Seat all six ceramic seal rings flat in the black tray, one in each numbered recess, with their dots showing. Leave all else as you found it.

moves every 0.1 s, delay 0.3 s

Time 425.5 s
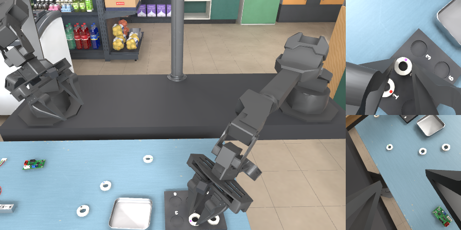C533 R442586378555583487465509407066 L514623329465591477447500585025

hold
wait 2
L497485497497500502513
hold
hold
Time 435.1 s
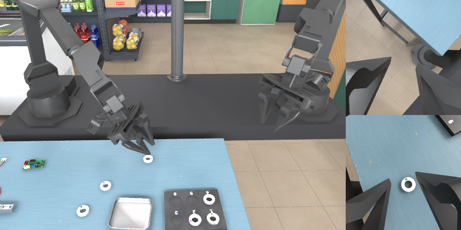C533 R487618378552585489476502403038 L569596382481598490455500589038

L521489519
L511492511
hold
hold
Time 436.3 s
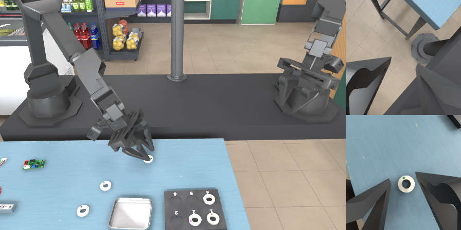C533 R486623378551586490478502403038 L580593392482598491454499589038

hold
R500498498
R500498498499501499480
hold
hold
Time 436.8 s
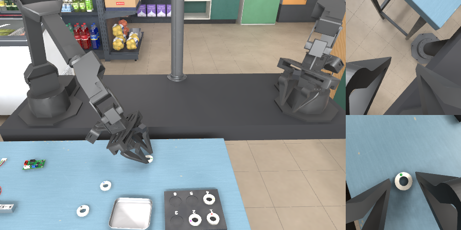C533 R485624377551586491478503403038 L580593392482598491454499589038

hold
R501495498
R503481495498500498500
R506468489498501498490
R509464472499504499500
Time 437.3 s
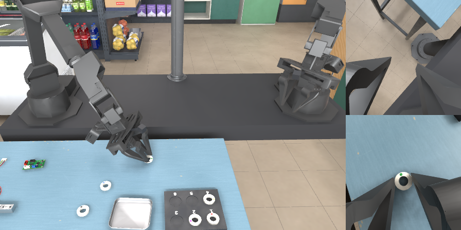C533 R485624377551586490477502403025 L580593392482598491454499589038

R514464452499507501500
R517472436499510503500
R518484430500512505500
R521488428500513506500
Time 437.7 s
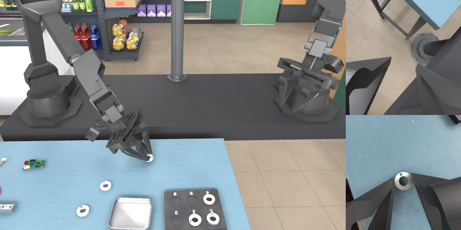C533 R487618372550586490473504404025 L580593392482598491454499589038

R524489429500514506500
R524491431500513506500
R523494434500511505500
R519497445499508503500
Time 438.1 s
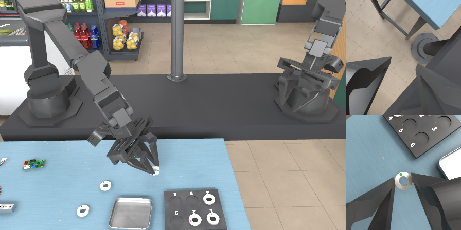C533 R494616350541590485459504409025 L580593392482598491454499589038

R514499458
R510499472
R509498482498501499500
hold
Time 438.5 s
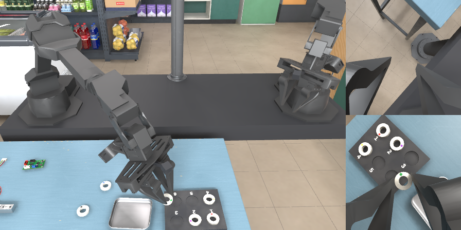C533 R500618333534592483449503414025 L580593392482598491454499589038

hold
R503490496
hold
R503490497
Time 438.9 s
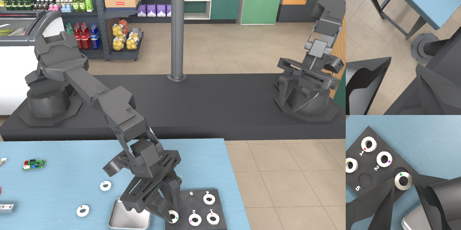C533 R502620329534593482449502414025 L580593392482598491454499589038

R504493499498500499500
R506497500
R508499501
R509499501
R509496500
R509492498
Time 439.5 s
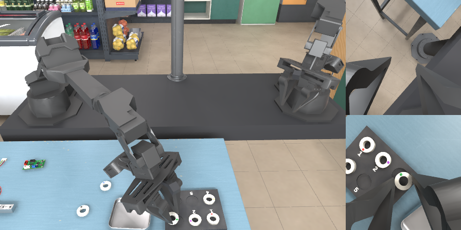C533 R502621329533593482448502414025 L580593392482598491454499589038

R508490497
R507490498
R507490498
hold
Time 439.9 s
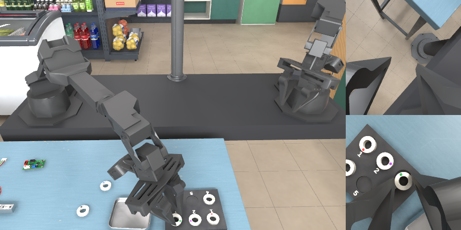C533 R504622329533593482448502414025 L580594392482598491454499589038

R506490499
hold
hold
R502484497498500498500
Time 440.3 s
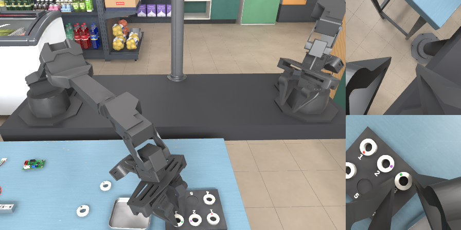C533 R504622329533593482448502414025 L580594392482598491454499589038

hold
hold
R503484497
R503484497497500497513
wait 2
R502473498
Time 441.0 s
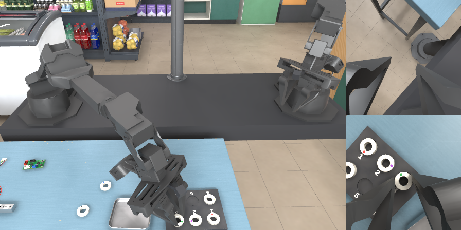C533 R504622329533593483448502414028 L580594392482598491454499589038

R500460500496500497500
R495452502
R489449505495500495500
R478454511495499494500
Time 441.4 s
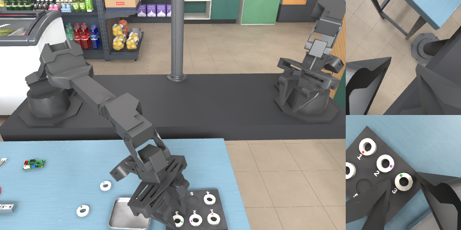C533 R505623329533593482448502414038 L580594392482598491454499589038

R465463516495499494500
R452470522495500494500
R444475528495501493500
R441480531495501493500
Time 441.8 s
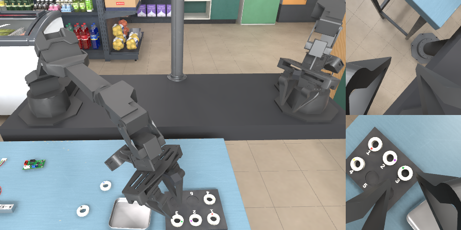C533 R499615334535592482450502413038 L580594392482598491454499589038

R440485531495501493500
R441492528495501494500
R444497525495501495500
R454503519
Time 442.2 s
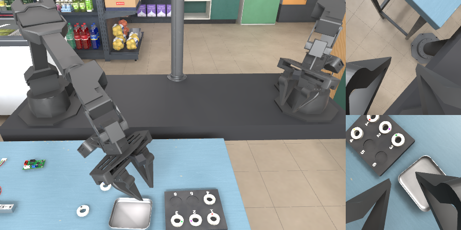C533 R480614344539590480451502413038 L580594392482598491454499589038

R466507514497501496500
R481512510498501497500
R492515506499501498500
R499511502500502499500
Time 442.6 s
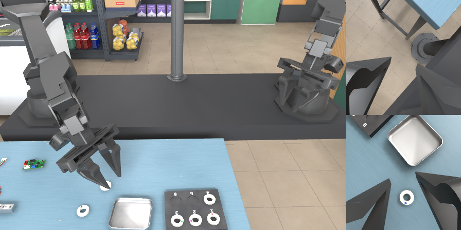C533 R463619351541588478451501413038 L580594392482598491454499589038

R501506500500501499500
R501503500
hold
R501498499499500500480
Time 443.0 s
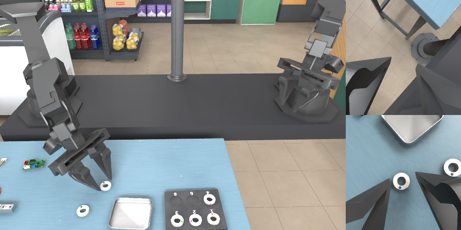C533 R461624353542588478450502413038 L580594392482598491454499589038

hold
hold
hold
hold
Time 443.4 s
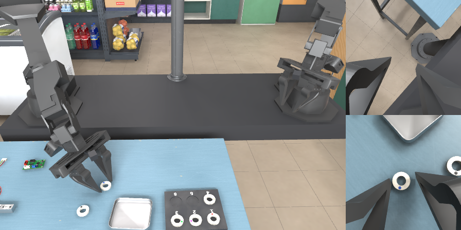C533 R461624353542588478450502413025 L580594392482598491454499589038

R505486497498500498490
R509471494497500498500
R524463491497499499500
R543460488498498501500
R560466487499496502500
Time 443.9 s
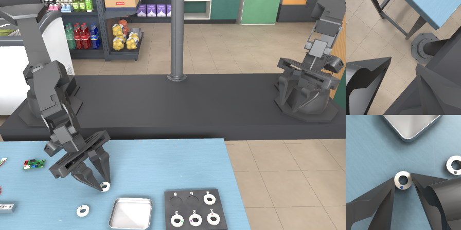C533 R461624353541589479450503413025 L580594392482598491454499589038

R569479486501494504500
R571488486501494506500
R571490485501494506500
R570493486500495505500
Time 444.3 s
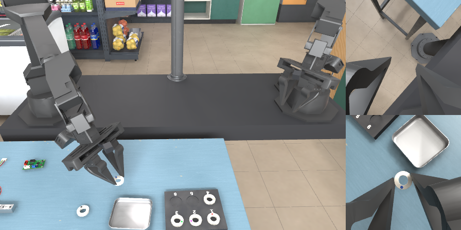C533 R479615349539590482452503412025 L580594392482598491454499589038

R568495486500495505500
R559497487500496503500
R548498489500497502500
R534500491
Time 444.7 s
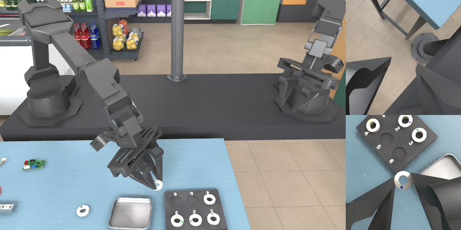C533 R498616346534593486456502410025 L580594392482598491454499589038

R522500493
R513498495
hold
hold
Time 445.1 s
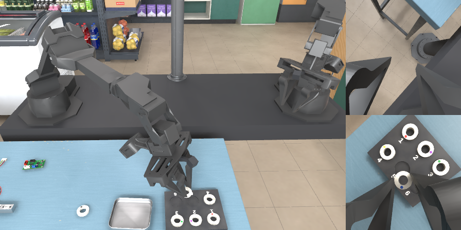C533 R510619344531594488458502409025 L580594392482598491454499589038

R504490497
hold
hold
R504492497
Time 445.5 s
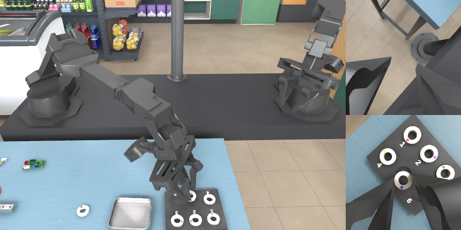C533 R511620343531594488458502409025 L580594392482598491454499589038

R505495497
R506496497
R506495497
R507492497
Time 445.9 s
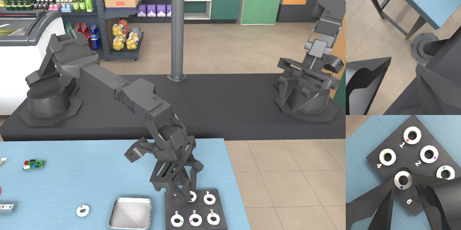C533 R512621343531594488458502409025 L580594392482598491454499589038

R507491498
R507491498
R507491498
hold
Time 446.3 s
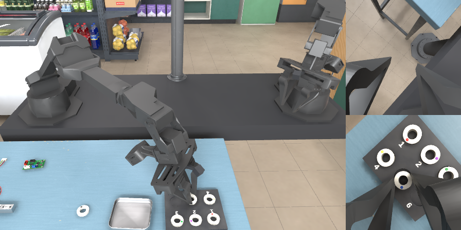C533 R512623342531594488458502409025 L580594392482598491454499589038

R505491499498500499500
hold
hold
R503485498498500497500
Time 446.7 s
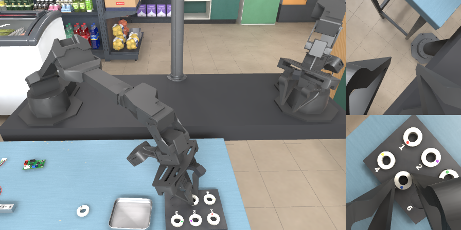C533 R513623342531594487458502409025 L580594392482598491454499589038

hold
hold
hold
hold
R502484498498500498513
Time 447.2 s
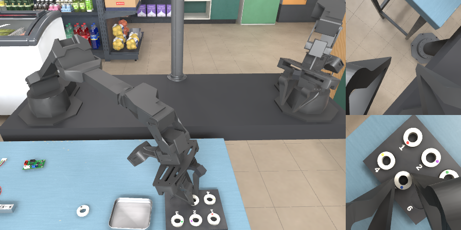C533 R513623342531594487458502409025 L580594392482598491454499589038

hold
hold
hold
R501478498
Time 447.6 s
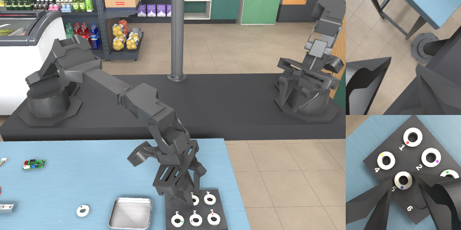C533 R513623342531594487458502409038 L580594392482598491454499589038

R499465499498500497500
R490454498497501496500
R476447495496502495500
R459449491495504494500
R442460488495507494500
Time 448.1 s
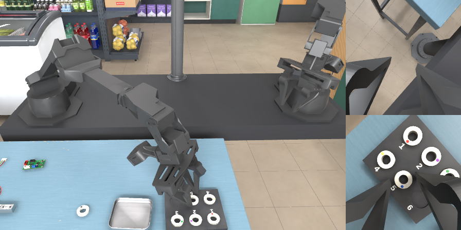C533 R511620343530595488458502409038 L580594392482598491454499589038

R430471487495509495500
R425477488495510495500
R426480490495510495500
R427481491496510495500
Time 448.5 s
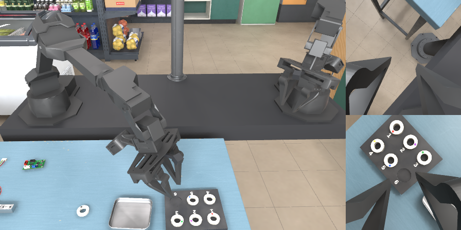C533 R496614341532594485453502412038 L580594392482598491454499589038

R429483491496509495500
R431485489496508495500
R438492489496507496500
R452503491
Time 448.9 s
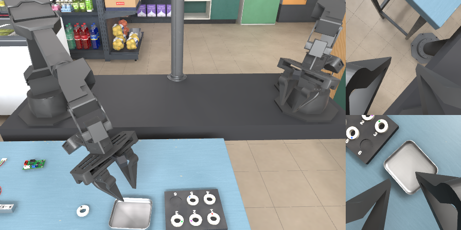C533 R472614338532593480444502417038 L580594392482598491454499589038

R469512495498504498500
R486517498
R497515500499501499500
R501511500
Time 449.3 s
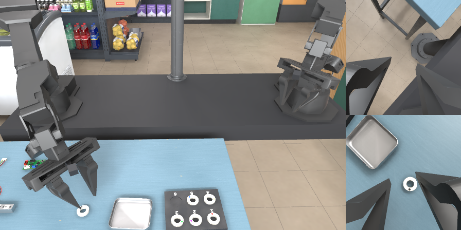C533 R453619336532592477439502421038 L580594392482598491454499589038

hold
hold
hold
R504496496499500499500
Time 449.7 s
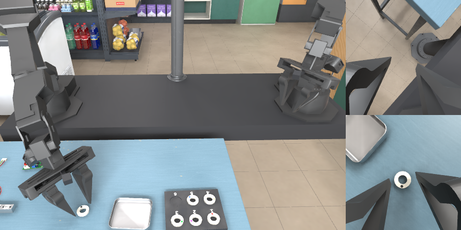C533 R452623336532592477439502421038 L580594392482598491454499589038

R506496494498500499500
hold
R507494493497500498500
R506494494
hold
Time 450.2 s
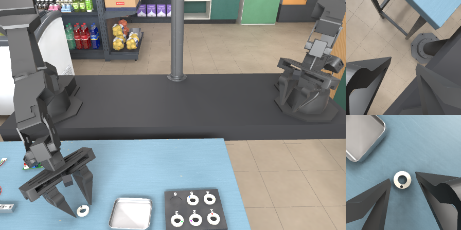C533 R453624336532592478439502421038 L580594392482598491454499589038

hold
hold
R504493496498500499480
hold
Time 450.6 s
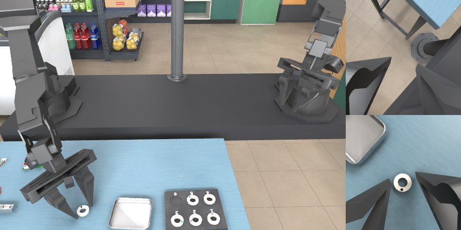C533 R453624335533592477439502421038 L580594392482598492454499589038

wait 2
R504484495497500499500
R506469495496499498500
R516461496497498499490
R534460500498496501500
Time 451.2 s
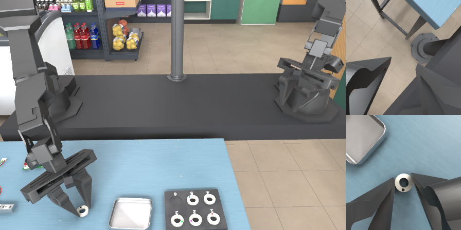C533 R453624335533592477439502421025 L580594392482598492454499589038

R552464504499493502500
R566472510500490503500
R572483512501489505500
R573489511502489505500
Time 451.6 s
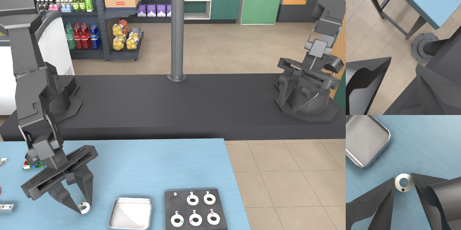C533 R460617336532592479440502420025 L580594392482598492454499589038

R571492509501489505500
R568495507501490505500
R561498505500492504500
R553500503500494502500
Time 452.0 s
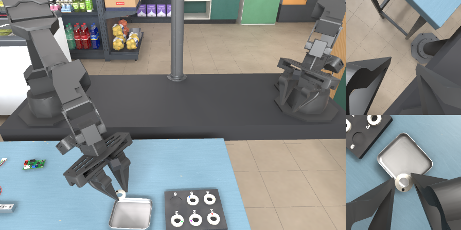C533 R480615340528595485449502414025 L580594392482598492454499589038

R540502500
R526502497
R514500495
R507496495498500499500
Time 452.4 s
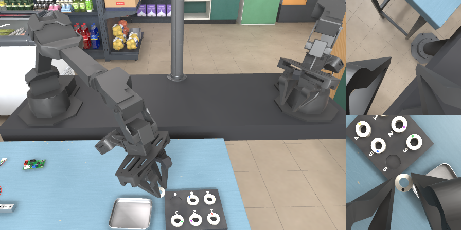C533 R499617343525596490457502410025 L580594392482598492454499589038

hold
R504491497
hold
R505492497
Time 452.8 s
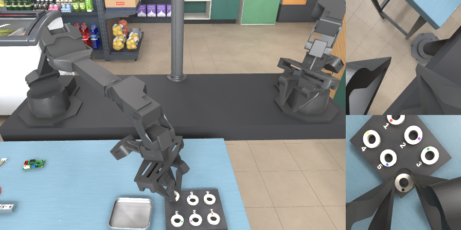C533 R503620342524597490458501409025 L580594392482598492454499589038

R506494497
R507496497
R507496498
R507494498
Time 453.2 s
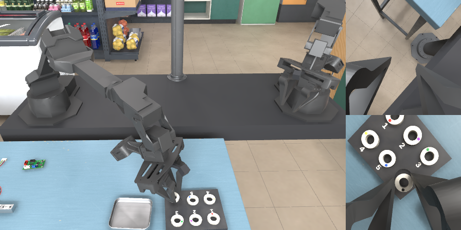C533 R503621342524597490458501409025 L580594392482598492454499589038

R507492497
hold
R506492497
hold
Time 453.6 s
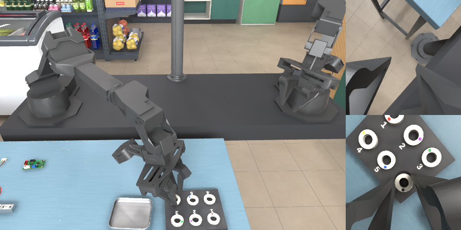C533 R504623342524597490458501409025 L580594392482598492454499589038

hold
hold
R503486498498500498500
hold
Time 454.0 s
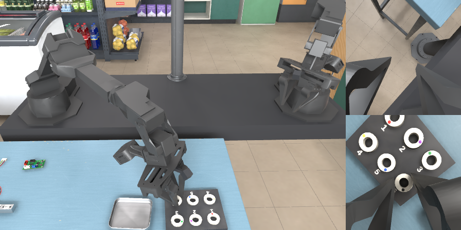C533 R504623341524597490457501409025 L580594392482598492454499589038

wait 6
R503486497498500498513
hold
hold
R503476497497500497500
R504462496496500495500
R501448497494500492500
